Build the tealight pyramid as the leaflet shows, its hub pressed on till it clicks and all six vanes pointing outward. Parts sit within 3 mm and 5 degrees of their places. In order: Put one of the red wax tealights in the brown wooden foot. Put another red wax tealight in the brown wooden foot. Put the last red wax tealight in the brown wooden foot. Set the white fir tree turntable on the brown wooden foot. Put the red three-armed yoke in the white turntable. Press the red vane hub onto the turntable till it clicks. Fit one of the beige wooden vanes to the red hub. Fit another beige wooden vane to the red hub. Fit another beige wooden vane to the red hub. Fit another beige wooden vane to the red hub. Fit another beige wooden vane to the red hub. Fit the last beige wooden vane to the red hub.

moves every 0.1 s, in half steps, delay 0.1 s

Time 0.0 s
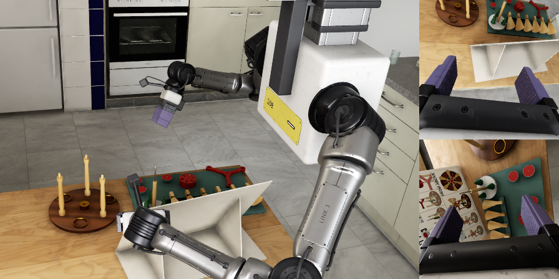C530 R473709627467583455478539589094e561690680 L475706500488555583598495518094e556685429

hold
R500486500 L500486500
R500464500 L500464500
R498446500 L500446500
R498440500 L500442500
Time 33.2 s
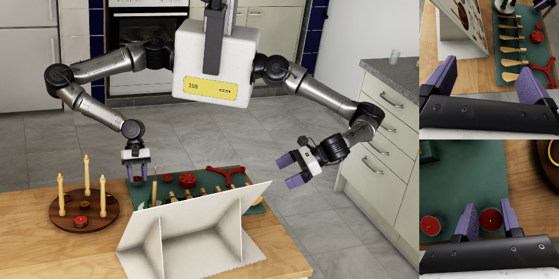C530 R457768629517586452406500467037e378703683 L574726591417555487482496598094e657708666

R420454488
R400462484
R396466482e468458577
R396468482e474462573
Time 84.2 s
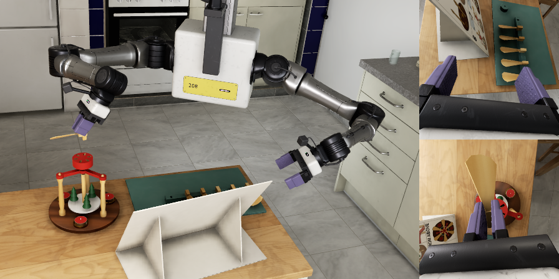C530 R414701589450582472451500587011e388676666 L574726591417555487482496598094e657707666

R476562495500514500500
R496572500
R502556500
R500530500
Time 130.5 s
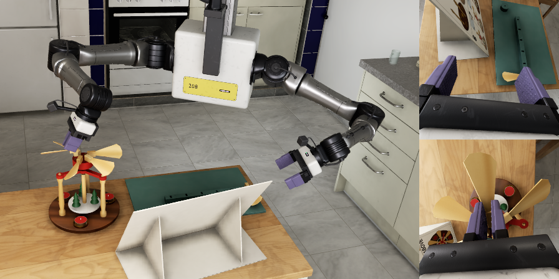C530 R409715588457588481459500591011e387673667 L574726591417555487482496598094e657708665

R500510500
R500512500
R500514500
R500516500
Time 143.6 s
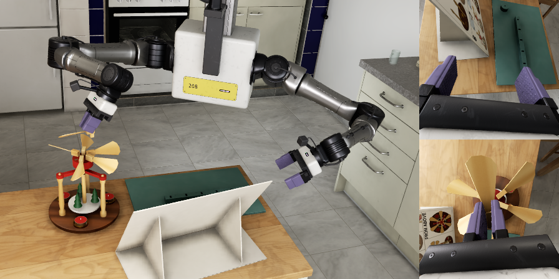C530 R418702592454583468443500582011e387670668 L574726591417555487482496598094e657708666

R451562467
R472552479
R490538490
R500520498
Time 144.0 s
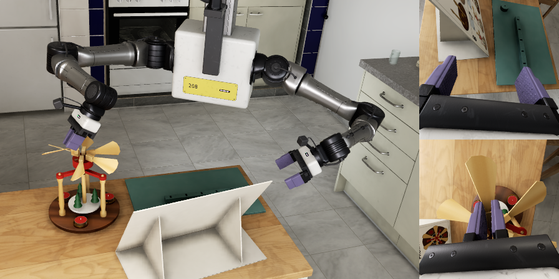C530 R409713586453582468444500583011e385675669 L574726591417555487482496598094e657708666

R500506500500500500500
hold
hold
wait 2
R502500500
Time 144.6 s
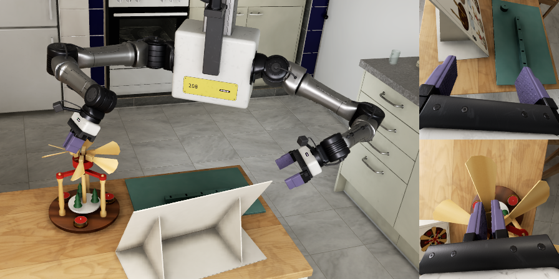C530 R409715586453582468444500583011e385676669 L574726591417555487482496598094e657708666

hold
R502502500
hold
hold
hold
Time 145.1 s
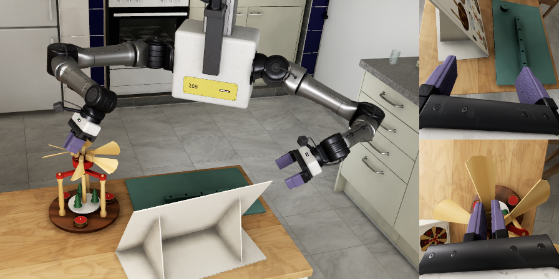C530 R410715586453582468444500583011e385676669 L574726591417555487482496598094e657708666

R500500498500498500500
R500504498
R500508500
R500512500
R500514500
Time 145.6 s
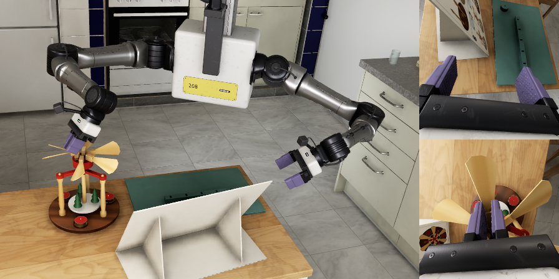C530 R410716586453582467443500582011e385677669 L574726591417555487482496598094e657708666

R500516500
R500518500
R500518500500498500500
R502510498500490500500
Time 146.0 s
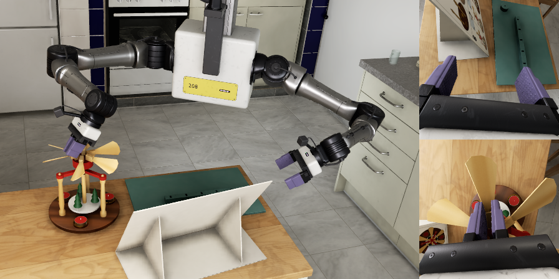C530 R410719586453582467443500582011e385678669 L574726591417555487482496598094e657708666

R504504496500482500500
R506500492500474500500
R506500490500466500500
R508500490500464500500
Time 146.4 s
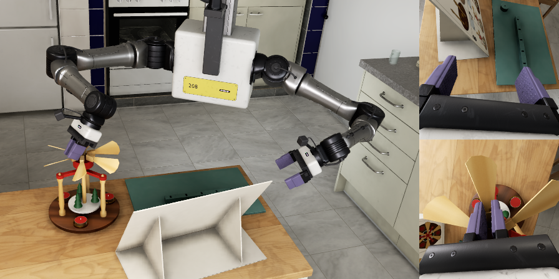C530 R410721585457582462434500575011e384679670 L574726591417555487482496598094e657708666

R510500492500464500500
R512500492500462500500e490496516
R510500494500464500500
R508500496500470500500
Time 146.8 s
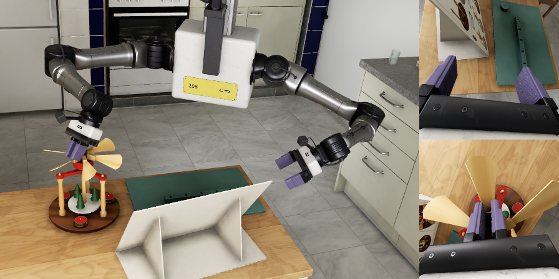C530 R412721583469582452416499554011e382679674 L574726591417555487482496598094e657708665

R506502496500478500500
R504502498500486500500
hold
hold
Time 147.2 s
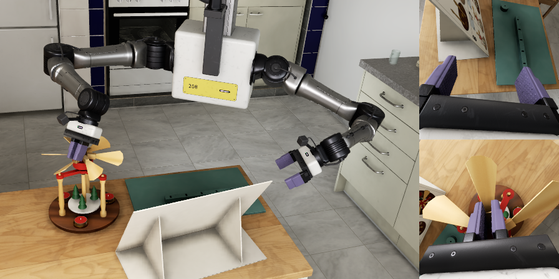C530 R414721582477582448408499539011e380680676 L574726591417555487482496598094e657708665

hold
R502502500500500500510
R500502500500500500505
hold
R500500500
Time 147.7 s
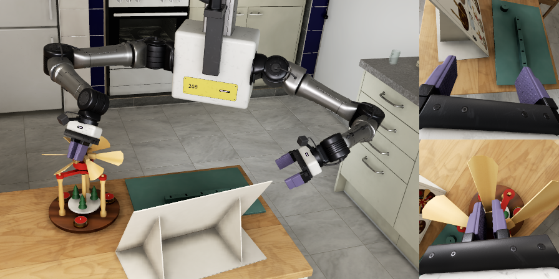C530 R414721582478582447408499538017e380680676 L574726591417555487482496598094e657708665

R502490500
R502472500
R500458498
R500458498
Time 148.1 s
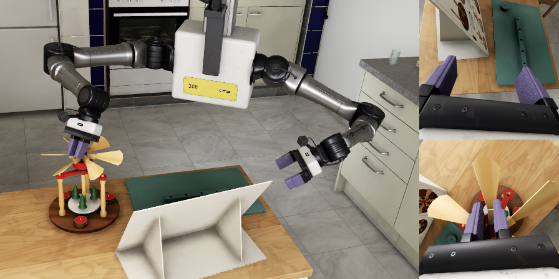C530 R414717583478582447408499538016e380679676 L574726591417555487482496598094e657708665

R500472500
R500486500
hold
hold
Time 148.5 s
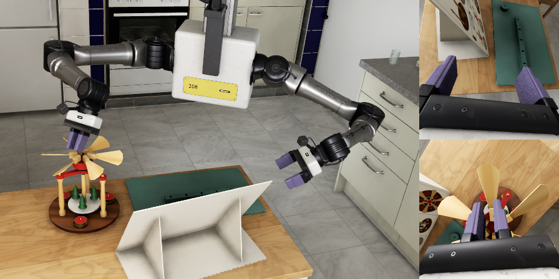C530 R414712582478582447408499538016e380677676 L574726591417555487482496598094e657708665

hold
R511490528500500500540
R525476559500500500540
R532466581500500500540e479480540
R536464589500500500540e481478540
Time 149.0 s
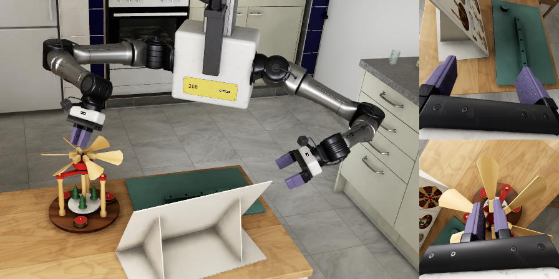C530 R417710588478582447408500538016e379676679 L574726591417555487482496598094e657708665

R538462591500502500540e483480538
R536466587502502498540e485486534
R529474567502500498540e491486524
R517484542500500500540
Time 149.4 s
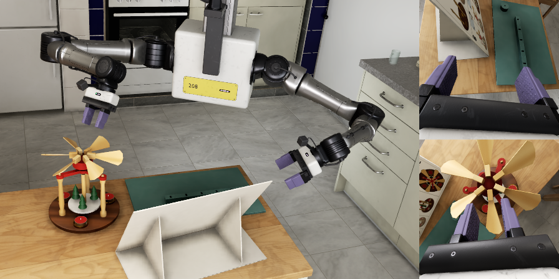C530 R424702607477582447408500539042e375672687 L574726591417555487482496598094e657708666

R510494520500500500539
R504498508
R500500502502500500500
hold
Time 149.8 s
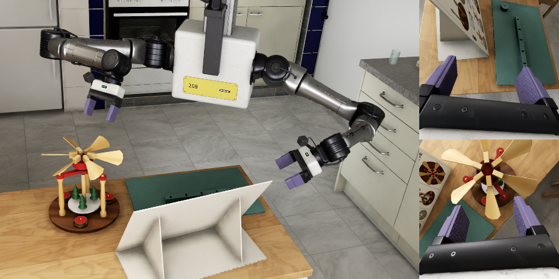C530 R427700612478582447408500539078e374670689 L574726591417555487482496598094e657708666

hold
hold
hold
hold
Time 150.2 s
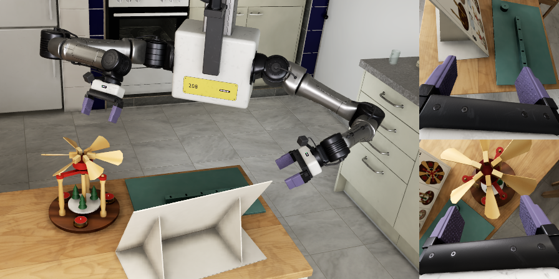C530 R427700612478582448408500539090e374670689 L574726591417555487482496598094e657708666

hold
hold
hold
hold
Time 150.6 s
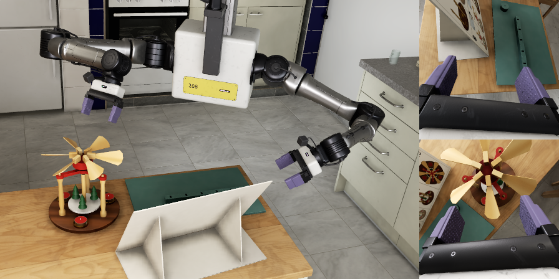C530 R427700612478582448408500539090e374670689 L574726591417555487482496598094e657708666

hold
hold
hold
hold
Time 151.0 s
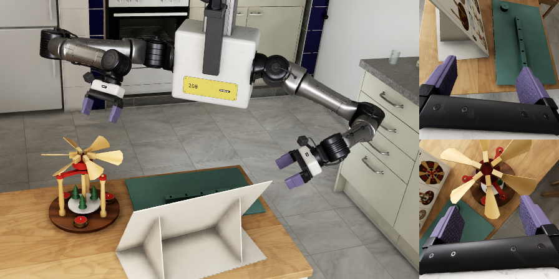C530 R427700612478582448408500539090e374670689 L574726591417555487482496598094e657708666

done
